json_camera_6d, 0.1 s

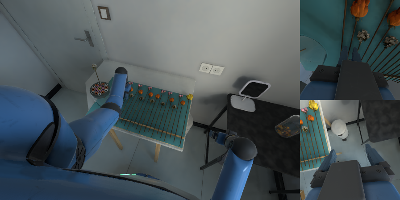R 364 188 672, 20 10 97, 93 30 -22, 94. L -187 -20 989, -3 67 74, 95 25 -18, 18. Base. Head 22 54. Camera 833, 0 -59 -81
{"right": {"position": [0.364, 0.188, 0.672], "rotation": [0.318, -0.947, 0.030, 0.926, 0.304, -0.224], "gripper": 0.094}, "left": {"position": [-0.187, -0.020, 0.989], "rotation": [0.307, -0.702, 0.642, 0.951, 0.250, -0.181], "gripper": 0.018}, "base": [0.000, 0.000, 0.000], "head": [0.383, 0.943]}

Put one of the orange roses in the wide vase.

{"right": {"position": [0.364, 0.188, 0.672], "rotation": [0.318, -0.947, 0.030, 0.926, 0.304, -0.224], "gripper": 0.094}, "left": {"position": [-0.187, -0.009, 1.001], "rotation": [0.307, -0.703, 0.641, 0.951, 0.250, -0.181], "gripper": 0.018}, "base": [0.000, 0.000, 0.000], "head": [0.383, 0.943]}
